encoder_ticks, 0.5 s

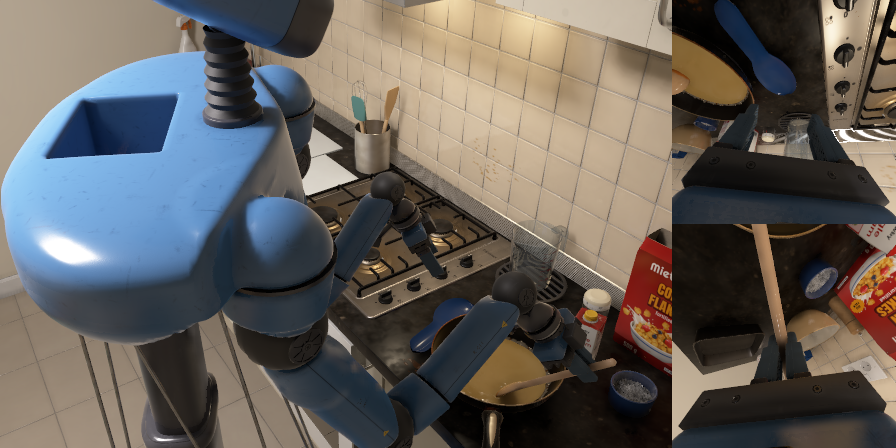R joints -32 22 99 -30 -89 62, 618 -7 188, 66 -17 -73, 51 82 27, 12. L joints 38 -2 134 20 -107 -30, 416 385 167, 49 -2 -87, 4 100 0, 70. Torso joints 789. Base. Camera 108 -810 1066, 6 84 -55, 100 -8 -2
1680,2298,3173,1708,1041,2752,12,2479,2021,3571,2270,831,1701,70,789,0,0,2048

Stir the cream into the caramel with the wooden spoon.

1573,2367,3061,1655,1030,2854,0,2478,2021,3571,2269,831,1702,70,789,0,0,2048
